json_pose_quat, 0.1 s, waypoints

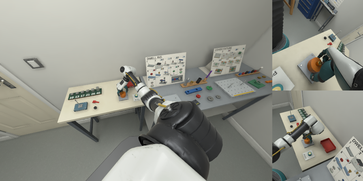R 490 -367 48, 0 -1 -100, 25 97 -1, 43, tips 15 7 125, 15 86 126, 6 44 68, -10 40 60, -22 40 55. Base. Head -47 49. Camera 46 -63 694, 44 -48 -76, -74 -68 0
{"arm": {"position": [0.490, -0.367, 0.048], "rotation": [0.001, -0.127, -0.992, 0.005], "gripper": 0.043, "thumb": [0.015, 0.007, 0.125], "index": [0.015, 0.086, 0.126], "middle": [0.006, 0.044, 0.068], "ring": [-0.010, 0.040, 0.060], "little": [-0.022, 0.040, 0.055]}, "base": [0.000, 0.000, 0.000], "head": [-0.827, 0.853]}

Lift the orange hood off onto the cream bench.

{"arm": {"position": [0.491, -0.365, 0.047], "rotation": [0.000, -0.268, -0.963, 0.001], "gripper": 0.044, "middle": [0.006, 0.044, 0.072], "ring": [-0.010, 0.040, 0.062], "little": [-0.021, 0.040, 0.058]}, "head": [-0.818, 0.850]}
